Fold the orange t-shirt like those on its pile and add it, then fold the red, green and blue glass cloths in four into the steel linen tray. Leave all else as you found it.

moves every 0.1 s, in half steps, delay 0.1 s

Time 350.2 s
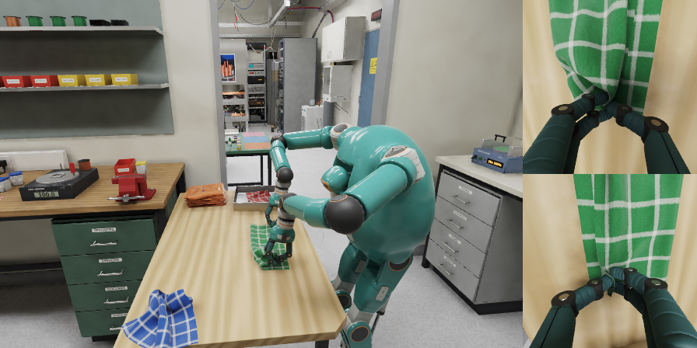C519 R511664550480598499402480495000t500493643i512509646m488509646e521586623 L510663476479598499598521505000t500507643i512490646m488494645e548584412

R502498500t500492502m500506501 L506498501t500508502i500495500m500493501
Ri500504500m500504500 L506498501t500506500i500494500m500493500
R502498500t500497500i500504500m500504500 L506498499
Rm500503500 L506498499t500505500i500495500m500494500
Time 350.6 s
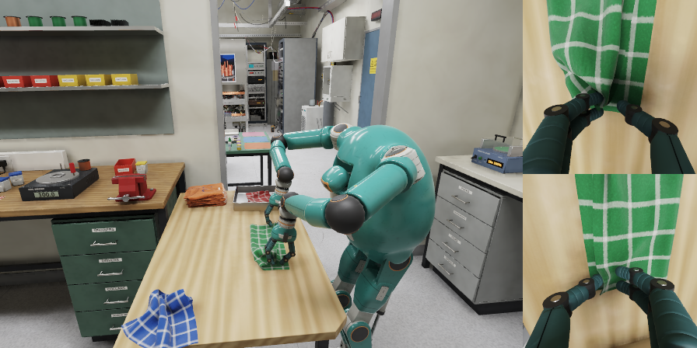C519 R512664550480598499402480495017t500482646i512516646m488517647e521586623 L511662477479598499598521505019t500519646i512482646m488483646e549584411

L506498499t500503500
L504500501t500502500
hold
hold
hold
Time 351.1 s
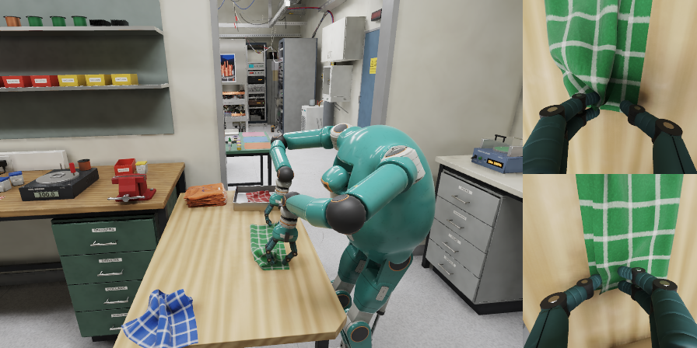C519 R512663550480598499402480495022t500480646i512519647m488519647e521586623 L512662477479598499598521505027t500523646i512478646m488478647e549584411

R500488500t500499500i500501500m500501500 L500488500500498498500
R500474500500496498500t500498500i500502500m500502500 L498474500501496496500t500501500i500499500
R496462499501494496500 L496462498501494496500
R496458501501494494500t500498500i500502500m500502500 L496458498501494494500e498468500
R496456501501494494500i500502500 L494456497501494494500e498466502
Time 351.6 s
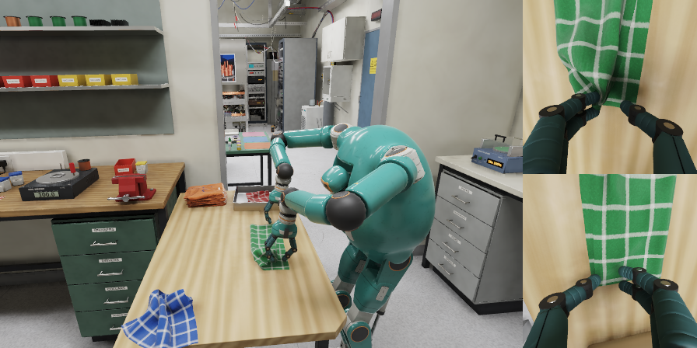C519 R512659550481598498402481493025t500478646i512520647m488520647e521583624 L512657476481598499598519507028t500523646i512478646m488478647e549581411

R496456501501492494500t500498500i500502500m500502500 L494456499501494494500m500499500
R498464500501492494500 L496464499501494494500
R498470500i500501500 L496470498501494496500
R498482500500498498500 L498482498
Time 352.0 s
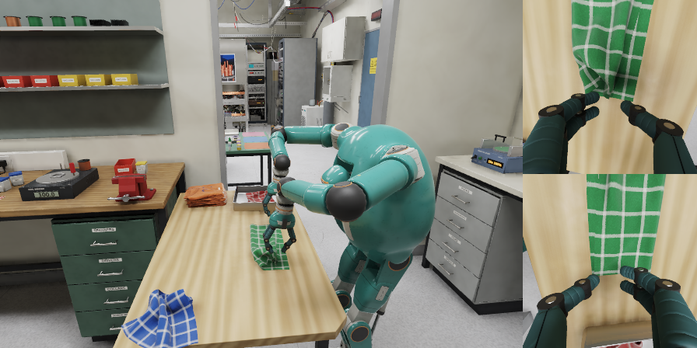C519 R511650550485599498402485487029t500476646i512522647m488522647e521577625 L511648476485599499598515512029t500524646i512477646m488477647e548575411

hold
hold
hold
L498508502500500498500
L498518502
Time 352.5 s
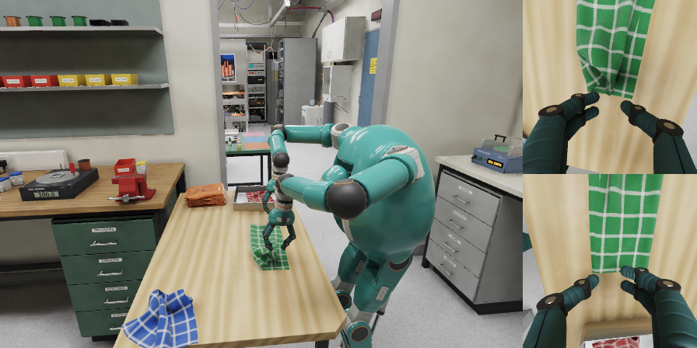C519 R511648550486599498402486487030t500476646i512523647m488523647e521575625 L511646476486599498598514513029t500524646i512477646m488477647e549574411

L496526501501500496500
L496528501501500496500
L496530501501500496500
L496534501501500496500
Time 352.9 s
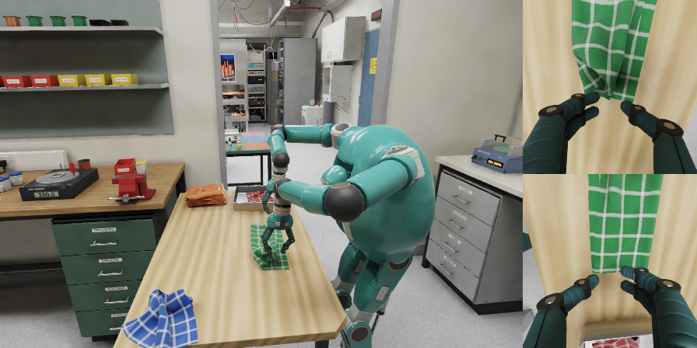C519 R511648550486599498402486487030t500476646i512523647m488523647e521575625 L510651476489599499598511514029t500524646i512477646m488477647e548576412

L496534501501500496500
L496532501501500496500
L496526501501500496500
L498520502
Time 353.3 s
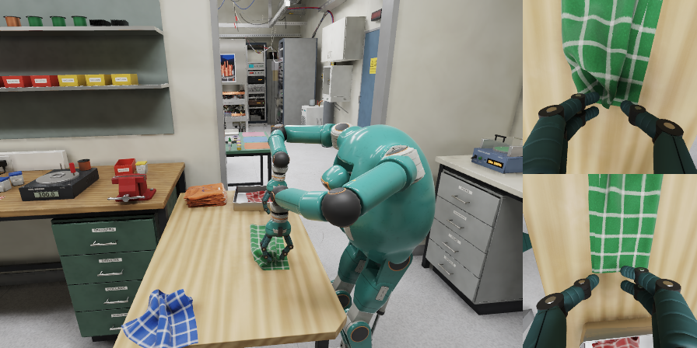C519 R511648550486599498402486487030t500476646i512523647m488523647e521575625 L509658477492600499599508514029t500524646i512477646m488477647e547581414

L498510500
hold
hold
Lt500496500i500504500m500504500
Lt500494498i500504499m500505499
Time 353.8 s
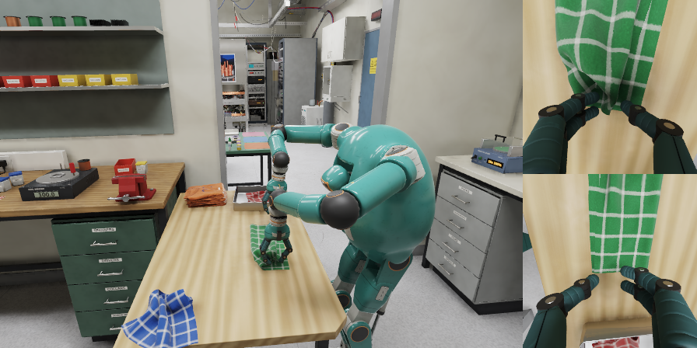C519 R511648550486599498402486487030t500476646i512523647m488523647e521575625 L509661477493600499599507514029t500524646i512477646m488477647e546582414

Lt500497500i500502500m500503500
Lt500494498i500505499m500505499
Lt500488496i500510497m500510497
Lt500498501i500504501m500503501
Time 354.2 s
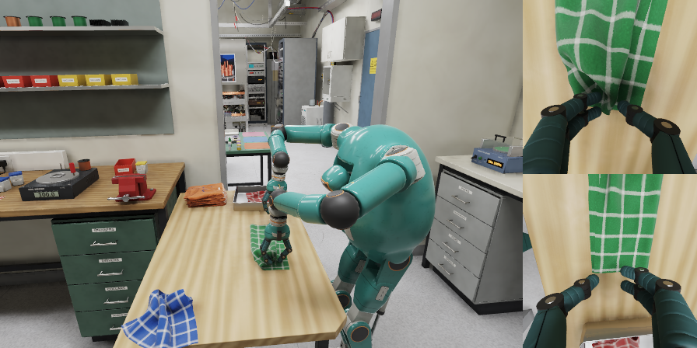C519 R511648550486599498402486487030t500476646i512523647m488523647e521575625 L509661477493600499599507514020t500518645i512481646m488482646e546582414

Lt500497500i500503500m500503500
Lt500490496i500508497m500509497
Lt500499500i500501500m500501500
Lt500494498i500506498m500506498
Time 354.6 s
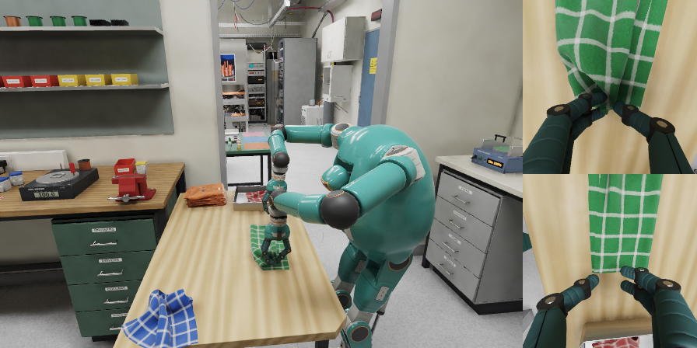C519 R511648550486599498402486487030t500476646i512523647m488523647e521575625 L509661477493600499599507514004t500510643i512489645m488489645e546582414

Lt500487494i500511496m500511496
Lt500484491i500514494m500514494
Lt500484491i500514494m500514494
Lt500481488i500518491m500515492
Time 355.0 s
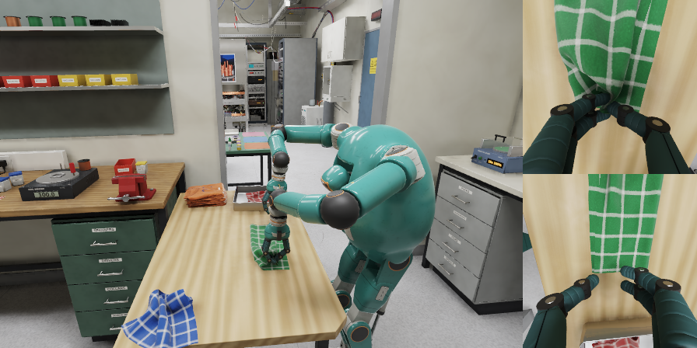C519 R511648550486599498402486487030t500476646i512523647m488523647e521575625 L509661477493600499599507514000t500505641i512492644m488494643e546582414

Lt500480488m500515492
Li500519491
Lt500481488
Lt500481488m500514493
hold
L500498500
L496488499501502496500i500520490m500514492
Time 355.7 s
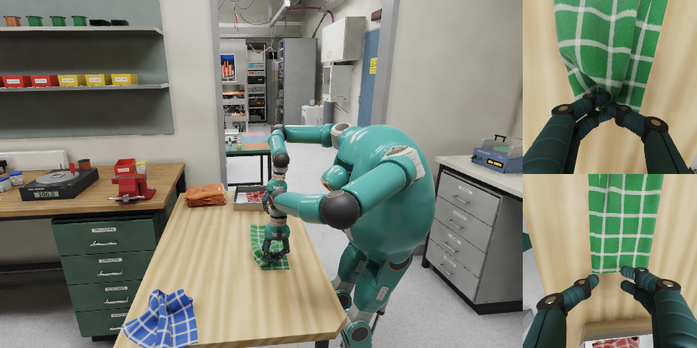C519 R511648550486599498402486487030t500476646i512523647m488523647e521575625 L509661477493600499599507514000t500503641i512493644m488498643e546582414

L492478497501504494500t500480487
L489472494501504496500
L489472494501504496500
L489474494501504494500
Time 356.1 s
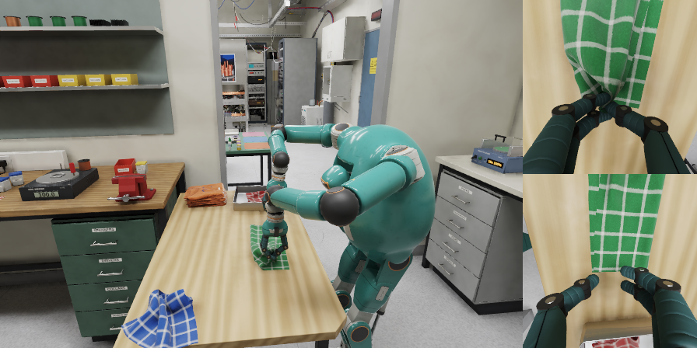C519 R511648550486599498402486487030t500476646i512523647m488523647e521575625 L507657476496600500599504512000t500503641i512493644m488498643e546580414

L487474494501504494500
L482476496501504494500
L482476498501504492500
L478476497501504490500
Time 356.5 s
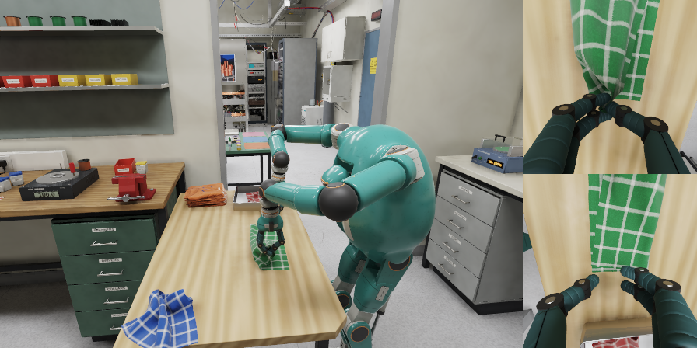C519 R511648550486599498402486487030t500476646i512523647m488523647e521575625 L505651475500600501600500509000t500503641i512493644m488498643e545577415

L476478499501502490500
L474480499501502490500
L470478498501504490500
L468478498501504490500
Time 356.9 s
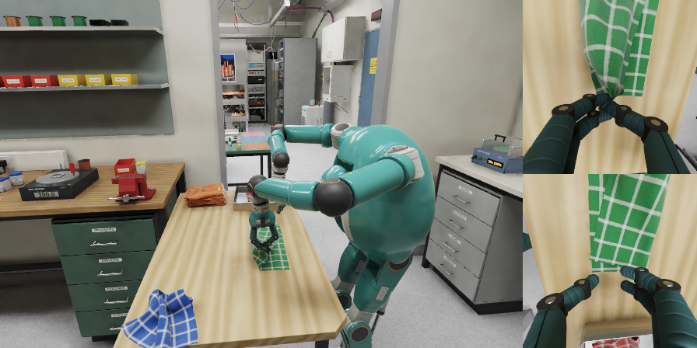C519 R511648550486599498402486487030t500476646i512523647m488523647e521575625 L500646475507600502599493507000t500503641i512493644m488498643e542575418

L470482500501502490500
L480490499
hold
hold
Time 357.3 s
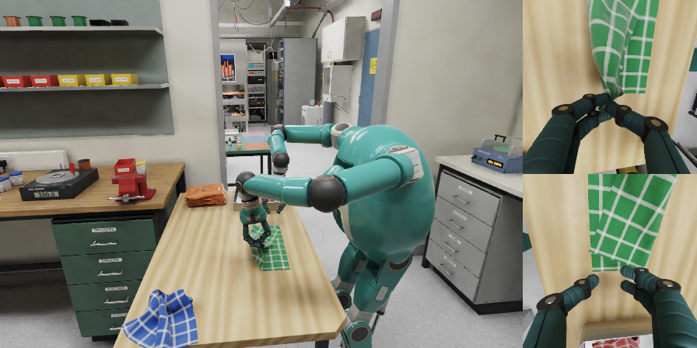C519 R511648550486599498402486487030t500476646i512523647m488523647e521575625 L494642475514599503599486505000t500502641i512493644m488498643e539575422

hold
hold
L500500500
R500500500500494500500 L490500499500500502500
R500502498502480498500 L472500496497496506500
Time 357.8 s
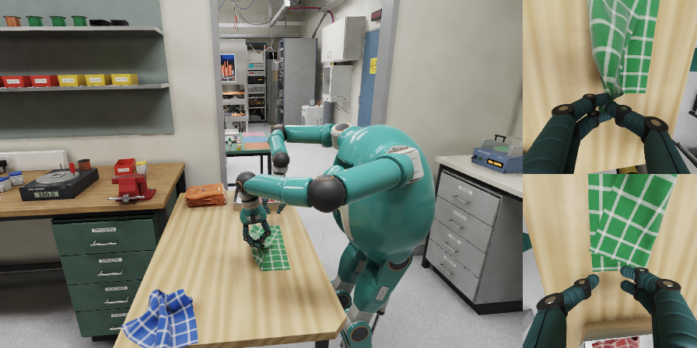C519 R511648550486599498402486487030t500476646i512523647m488523647e521575625 L494643475514599502599486505000t500502641i512493644m488498643e539575422

R500502498502472496500 L460502495497494510500
R498502498502468496500 L456506494499494510500
R500502498502468498500 L456508494498494512500
R501502496502470498500 L460508495498492512500
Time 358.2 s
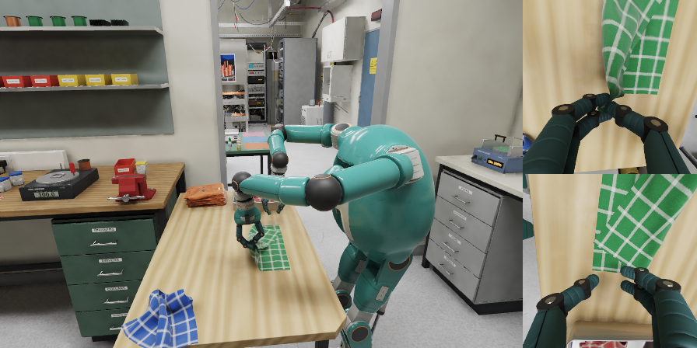C519 R511648550489599497406488469030t500476646i512523647m488523647e521575625 L487643473508600501599492508000t500502641i512493644m488498643e538575425

R501502496502470496500 L460510495498492512500
R501504496502468496500 L460512495499494510500
R501504496502468496500e497492496 L462516495499494508500
R501502496502470498500 L464518495499494508500
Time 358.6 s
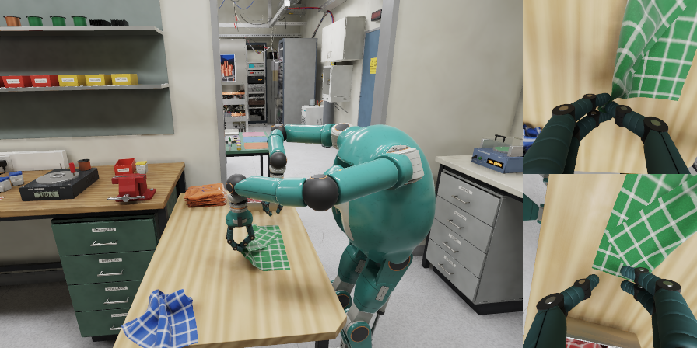C519 R511648549491600497414490450030t500476646i512523647m488523647e521575624 L479645472501600501599499513000t500502641i512493644m488498643e536576428

R500502498502470498500 L464522495499494510500
R502502498502468496500 L464528497499492510500m500514492
R501502496502468496500 L464532497499492508500
R499502496502470498500 L466532498499494508500
